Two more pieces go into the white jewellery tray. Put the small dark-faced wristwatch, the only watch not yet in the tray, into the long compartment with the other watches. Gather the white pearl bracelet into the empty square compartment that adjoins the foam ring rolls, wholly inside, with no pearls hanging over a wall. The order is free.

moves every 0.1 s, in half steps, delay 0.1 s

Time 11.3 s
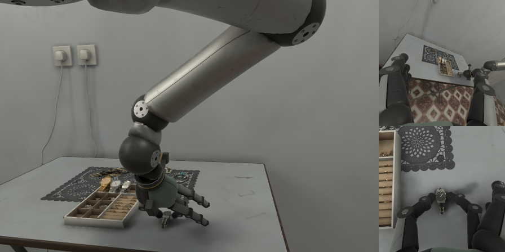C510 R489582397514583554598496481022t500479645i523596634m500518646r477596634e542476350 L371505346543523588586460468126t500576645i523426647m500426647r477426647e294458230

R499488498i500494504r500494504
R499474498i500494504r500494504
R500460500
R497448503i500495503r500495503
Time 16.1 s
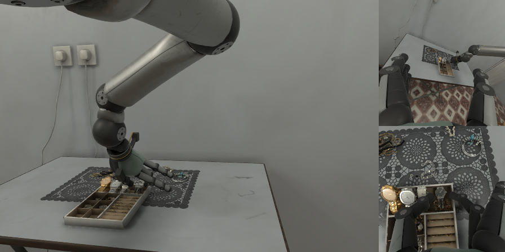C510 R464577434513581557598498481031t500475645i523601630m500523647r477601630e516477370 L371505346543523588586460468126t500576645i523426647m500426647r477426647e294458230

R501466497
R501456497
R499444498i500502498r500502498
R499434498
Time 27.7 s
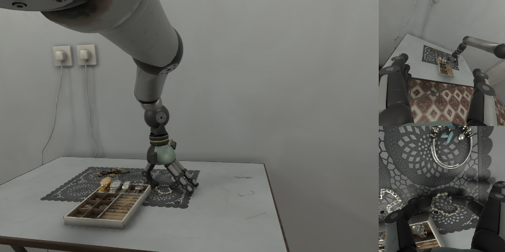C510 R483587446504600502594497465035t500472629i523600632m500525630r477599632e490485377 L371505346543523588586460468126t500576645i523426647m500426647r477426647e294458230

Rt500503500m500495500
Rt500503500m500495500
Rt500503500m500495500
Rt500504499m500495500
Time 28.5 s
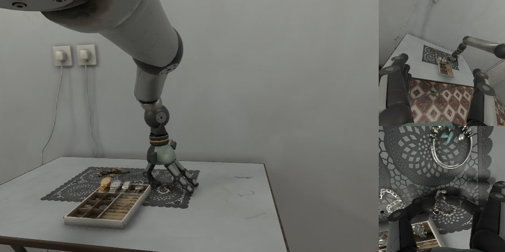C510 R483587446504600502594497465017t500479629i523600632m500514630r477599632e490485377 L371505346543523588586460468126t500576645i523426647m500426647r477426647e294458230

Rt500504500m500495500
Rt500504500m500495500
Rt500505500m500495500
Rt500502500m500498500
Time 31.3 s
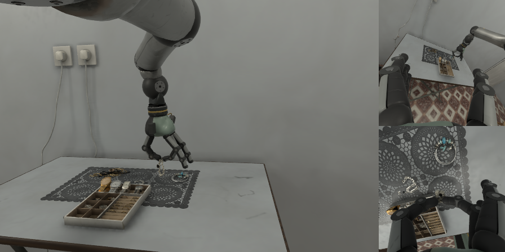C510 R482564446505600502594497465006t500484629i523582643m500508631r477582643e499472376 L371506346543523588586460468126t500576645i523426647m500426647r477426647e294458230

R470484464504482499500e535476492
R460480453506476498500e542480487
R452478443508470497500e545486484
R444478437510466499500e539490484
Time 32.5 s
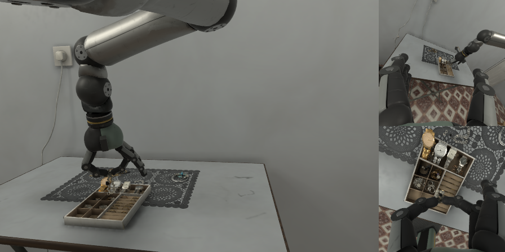C510 R450562411501597524594491532006t500484629i523582643m500508631r477582643e515467370 L371505346543523588586460468126t500576645i523426647m500426647r477426647e294459229

R458522453506474498500
R471516466504480501500
R482508479503488501500
R493504486502494499500
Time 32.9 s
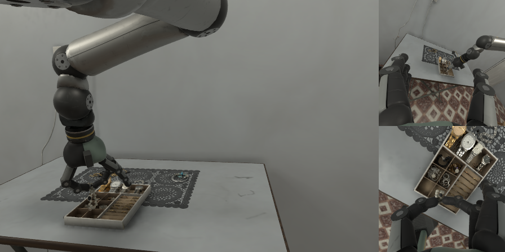C510 R442567402498596528587488547006t500484629i523582643m500508631r477582643e511469372 L371506346543523588586460468126t500576645i523426647m500426647r477426647e294459229

hold
hold
R500498500
hold
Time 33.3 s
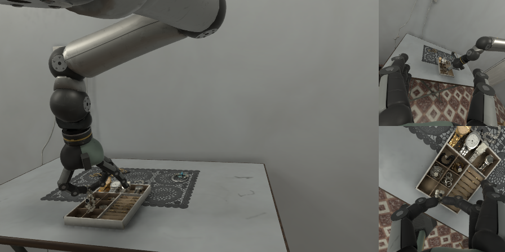C510 R441567401498596528586488549006t500484629i523582643m500508631r477582643e510469372 L371505346543523588586460468126t500576645i523426647m500426647r477426647e294459229

hold
hold
hold
R500498500
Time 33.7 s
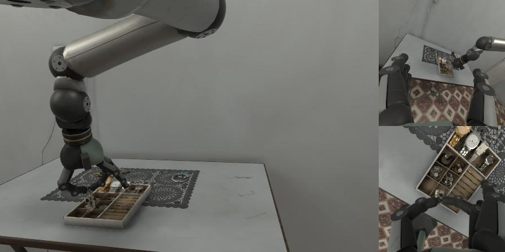C510 R441567401498596528587488549006t500484629i523582643m500508631r477582643e510469372 L371505346543523588586460468126t500576645i523426647m500426647r477426647e294459229

hold
hold
hold
R501510497
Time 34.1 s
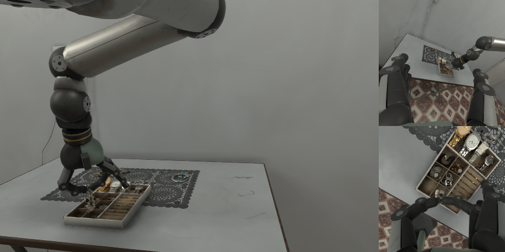C510 R441567402498596528587488549006t500484629i523582643m500508631r477582643e510469373 L371505346543523588586460468126t500576645i523426647m500426647r477426647e294459229

R501522497
R501528497t500503499m500492495
R502528499
R502528499
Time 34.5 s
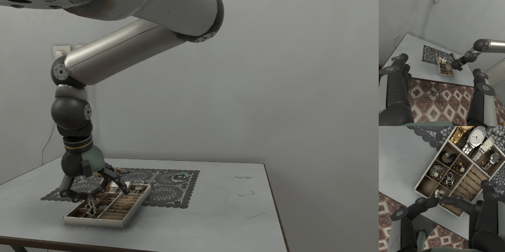C510 R441572402498596528587488549006t500484629i523582643m500508631r477582643e509471373 L371506346543523588586460468126t500576645i523426647m500426647r477426647e294459229

R501526496
R502522493t500504498m500496498
R504516492t500503499m500499501
R504512492t500501501i500520486m500503504r500521486
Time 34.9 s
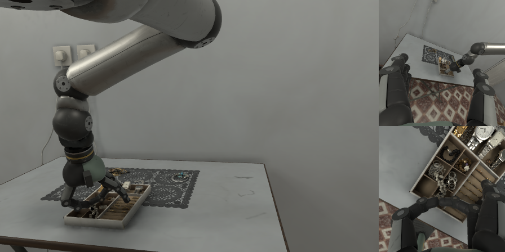C510 R441578401498596528587488549000t500486628i523582643m500502627r477582643e508474373 L371505346543523588586460468126t500576645i523426647m500426647r477426647e294459229

R504510492t500504501m500502503
R502508495t500505500e494498502
R502506495t500506500
Rt500506499
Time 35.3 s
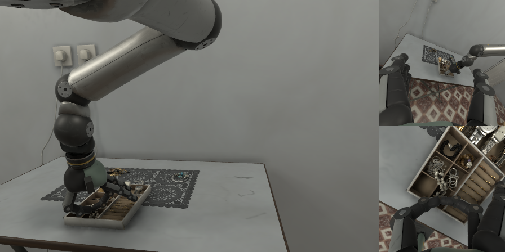C510 R442580400498596528587488549000t500489629i523601631m500504631r477601630e508474373 L371505346543523588586460468126t500576645i523426647m500426647r477426647e294458229

Rt500502498i500499501m500496498r500499501
Ri500495504r500497503
Rt500501498i500494505r500496504
Ri500494505r500495504
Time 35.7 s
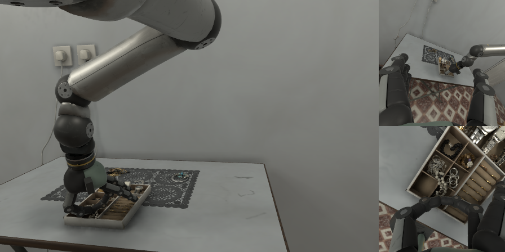C510 R442580400498596528587488549000t500490629i523599632m500504630r477601631e508474373 L371506346543523588586460468126t500576645i523426647m500426647r477426647e294458230

Ri500494505r500494505
Rr500494504
Ri500497502m500497498r500494504
Ri500500499
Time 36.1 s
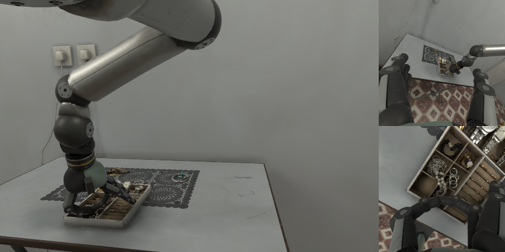C510 R442580400498596528587488549000t500490629i523593637m500504630r477594636e508474373 L371505346543523588586460468126t500576645i523426647m500426647r477426647e294458230

Ri500501499m500498499
Rt500501499i500499501m500498499
hold
Ri500497502
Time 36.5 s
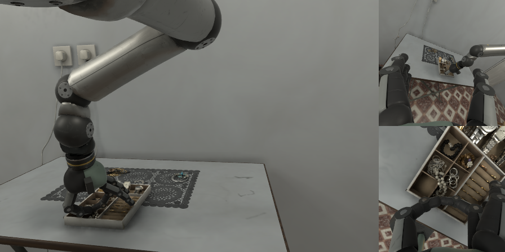C510 R442580400498596528587488549000t500490629i523593637m500504630r477591638e508474373 L371505346543523588586460468126t500576645i523426647m500426647r477426647e294458230

Ri500499500
Ri500501499
Ri500500499
hold
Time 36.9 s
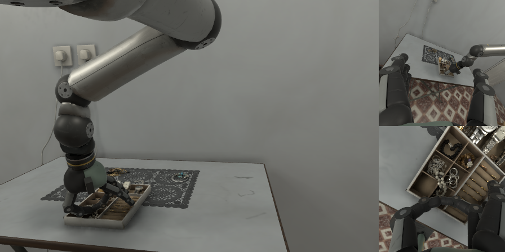C510 R442580400498596528587488549000t500490629i523591638m500504630r477591638e508474373 L371505346543523588586460468126t500576645i523426647m500426647r477426647e294458230

Ri500499501
hold
hold
hold
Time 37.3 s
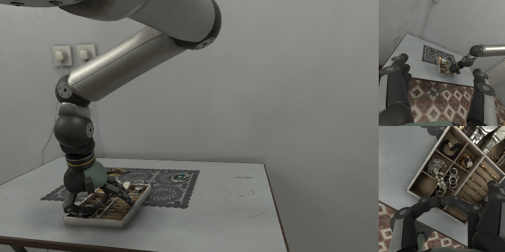C510 R442580400498596528587488549000t500490629i523591638m500504630r477591638e508474373 L371505346543523588586460468126t500576645i523426647m500426647r477426647e294458230

hold
hold
hold
hold
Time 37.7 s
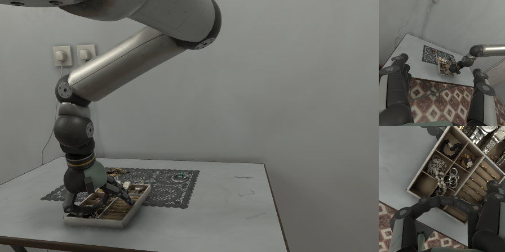C510 R442580400498596528587488549000t500490629i523591638m500504630r477591638e508474373 L371505346543523588586460468126t500576645i523426647m500426647r477426647e294458230

hold
hold
hold
hold
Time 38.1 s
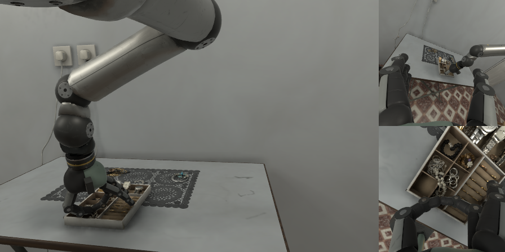C510 R442580400498596528587488549000t500490629i523591638m500504630r477591638e508474373 L371505346543523588586460468126t500576645i523426647m500426647r477426647e294458230

hold
Rm500498499
hold
hold
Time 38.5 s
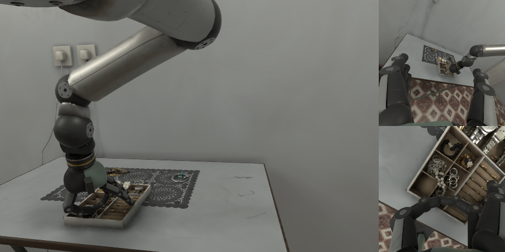C510 R442580400498596528587488549000t500490629i523591638m500504630r477591638e508474373 L371505346543523588586460468126t500576645i523426647m500426647r477426647e294458230

hold
hold
R500486500
R499476503497498499500t500499499i500502498m500502499r500502499
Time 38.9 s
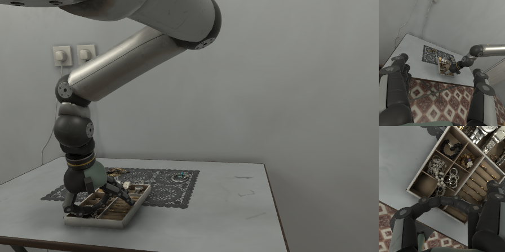C510 R442580400498596528587488549000t500490629i523591638m500504630r477591638e508474373 L371505346543523588586460468126t500576645i523426647m500426647r477426647e294458230

R495478510492492494500t500493500i500507495m500510500r500507495
R490488520486488490500t500488500i500511491m500516501r500510493
R487496530481484488500i500510492m500515501r500509493
R485500531481482488500
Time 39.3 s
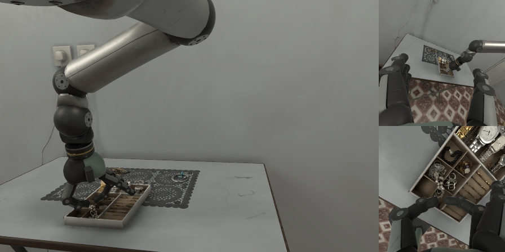C510 R441577403501598521582488555014t500483629i523598633m500514631r477599632e505472374 L371505345542523588586460468126t500576645i523426647m500426647r477426647e294458230

R489504523484486491500m500504500
R493510515490492495500
R498514507495496498500
R502516499499498498500t500501500m500499500
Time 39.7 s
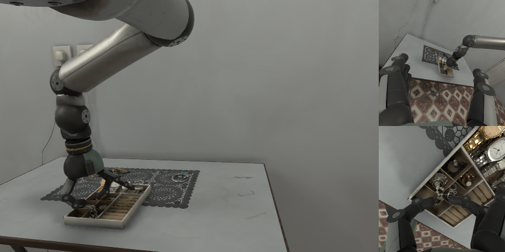C510 R438579408505599510576489564025t500478629i523602629m500521631r477602630e496472377 L371506346543523588586460468126t500576645i523426647m500426647r477426647e294458230

R501514497t500501500
R500510500
R500504500
hold
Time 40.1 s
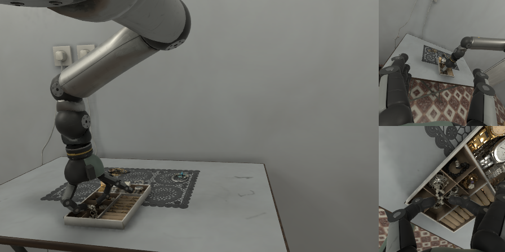C510 R438582408506599510576489564024t500478629i523602629m500520631r477602629e494474377 L371505346542523588586460468126t500576645i523426647m500426647r477426647e294458229

hold
R501500497t500501500m500498500
R501502497t500505500m500495500
Rm500495500
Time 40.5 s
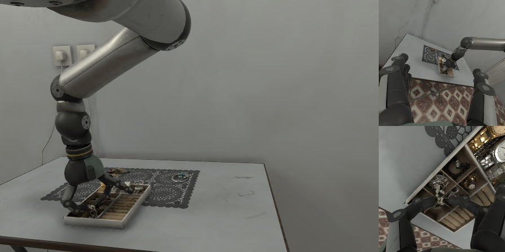C510 R439582408506599511576489564023t500479629i523602629m500519631r477602629e494474377 L371505345543523588586460468126t500576645i523426647m500426647r477426647e294458229

Rt500501500m500495500
Rt500498500m500495500
Rm500495500
Rm500495500
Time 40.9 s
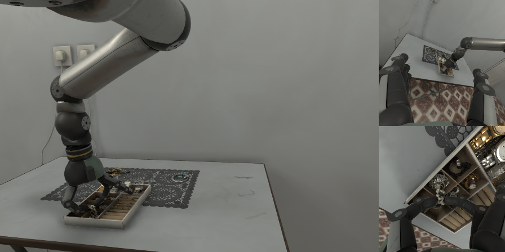C510 R439582408506599511576489564015t500480629i523602629m500513631r477602629e494474377 L371505345543523588586460468126t500576645i523426647m500426647r477426647e294458229

Rm500495500
Rm500495500
Rt500502499m500499499
Rt500505498i500498502m500497497r500498502
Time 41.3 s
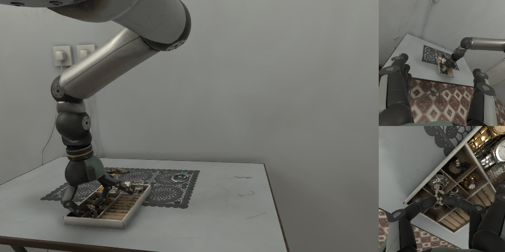C510 R439582408506599511576489564012t500479629i523602629m500509631r477602629e495474377 L371505346543523588586460468126t500576645i523426647m500426647r477426647e294458230

Ri500495504m500497497r500495504
Rt500504499i500494505m500497498r500494505
Ri500494505m500498500
Ri500495504r500495504
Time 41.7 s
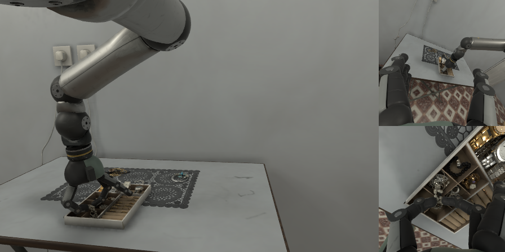C510 R438582408506599511576489564008t500482629i523598633m500507629r477598633e494474377 L371505345543523588586460468126t500576645i523426647m500426647r477426647e294458229

Ri500494504
Rm500498499
hold
hold
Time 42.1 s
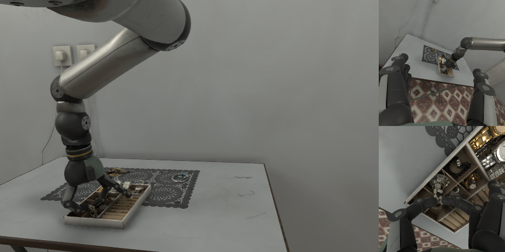C510 R438582408506599511576489564008t500482629i523591638m500507630r477594637e494474377 L371505345543523588586460468126t500576645i523426647m500426647r477426647e294458229

hold
R500490500
R501480497
R502476493501502502500t500503499m500497499
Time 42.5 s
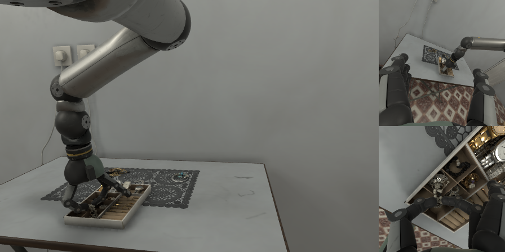C510 R438581408506599511576489564007t500482629i523591638m500507630r477593637e495474377 L371506346543523588586460468126t500576645i523426647m500426647r477426647e294458229

R505480485503506503500
R509488478505508502500
R510496475505510502500
R510500475506512504500
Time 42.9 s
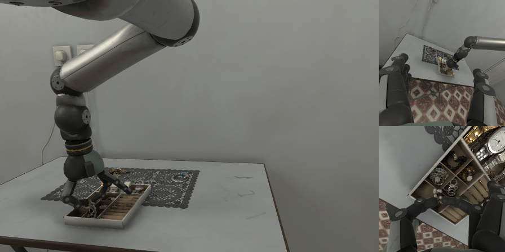C510 R440578405504599513579488560006t500483629i523591638m500507630r477593637e498472376 L371505345543523588586460468126t500576645i523426647m500426647r477426647e294458229

R511502477506510504500
R508504480503508503500
R505504485503506501500
R504502492503504501500
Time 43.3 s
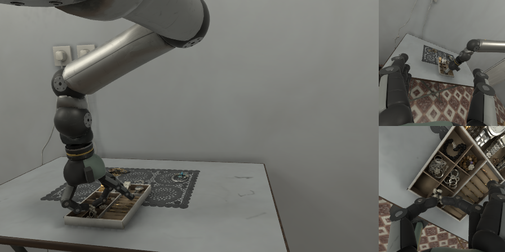C510 R442579401503599516583489554006t500483629i523591638m500507630r477593637e503473375 L371505345543523588586460468126t500576645i523426647m500426647r477426647e294458229

R502500495503502501500
R502500493503502501500
R504500492
R503500497501502502500
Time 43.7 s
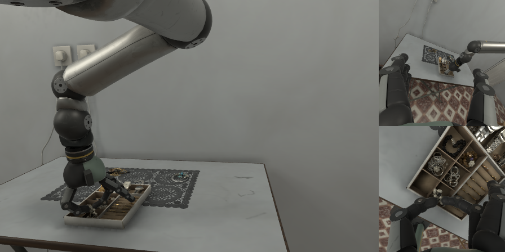C510 R442579400503598518585488552006t500483629i523591638m500507630r477593637e504473375 L371505346543523588586460468126t500576645i523426647m500426647r477426647e294458230

hold
hold
hold
R501498497500502500500
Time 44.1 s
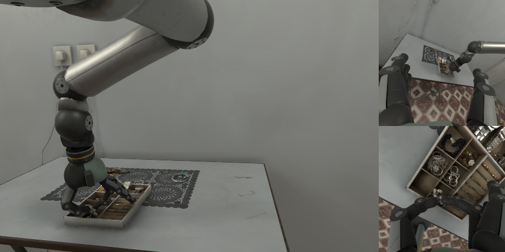C510 R442579400502598518585489551006t500483629i523591638m500507630r477593637e505474374 L371505346543523588586460468126t500576645i523426647m500426647r477426647e294458230

R501500497500506500500
R501500497500512500500
R502500499500518500500
R502502499502520499500
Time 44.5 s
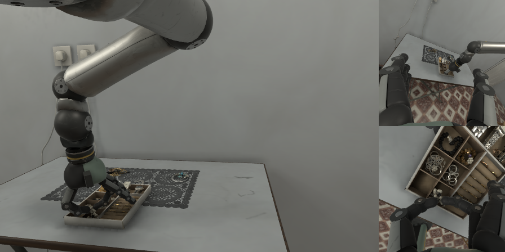C510 R443580400503598517588489546006t500483629i523591638m500507630r477593637e504474375 L371505346543523588586460468126t500576645i523426647m500426647r477426647e294458230

R502502499502520499500
R502500499500514500500
R502500499500510500500
R502500499500506500500
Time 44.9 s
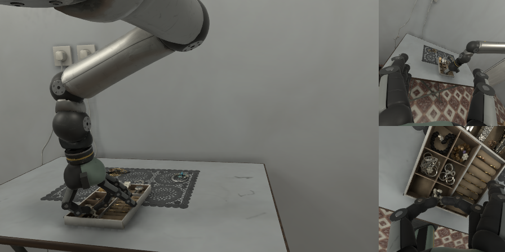C510 R443580400506598517593489534006t500483629i523591638m500507630r477593637e503475375 L371506346543523588586460468126t500576645i523426647m500426647r477426647e294458230

R502498499500504500500
hold
R501498497500502500500
hold
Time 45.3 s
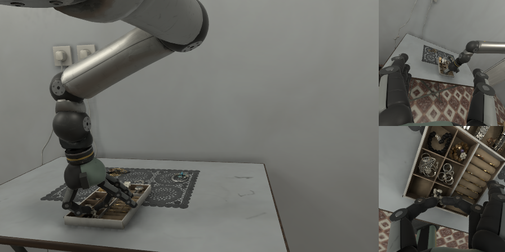C510 R443580400506598517594489532006t500483629i523591638m500507630r477593637e503475375 L371505346543523588586460468126t500576645i523426647m500426647r477426647e294458230

hold
hold
Rt500501500m500498499
Rt500501500m500499500
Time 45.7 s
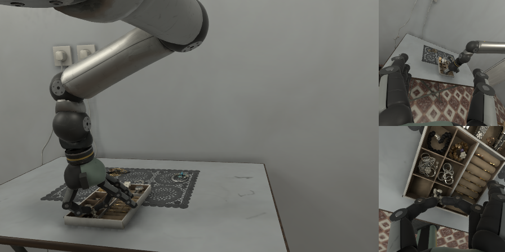C510 R443581400506598517594489531006t500483629i523591638m500507630r477593637e503475375 L371505346543523588586460468126t500576645i523426647m500426647r477426647e294458229

Rt500499500m500501500
hold
Rt500498500m500502500
Rt500498500i500501500m500503500r500501500
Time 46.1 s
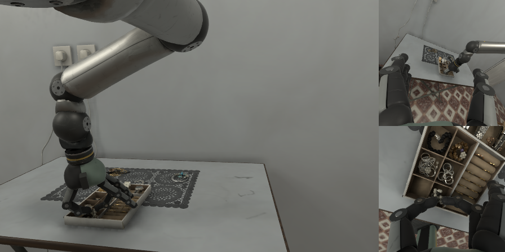C510 R443581400506598517594489531008t500482629i523591638m500507630r477593637e503475375 L371505346543523588586460468126t500576645i523426647m500426647r477426647e294458229

Rt500495500i500506496m500509500r500505496
Rt500493500i500508494m500512500r500506495
Rt500490500i500508494m500513500r500504497
Rt500489500i500506495m500513500r500504497
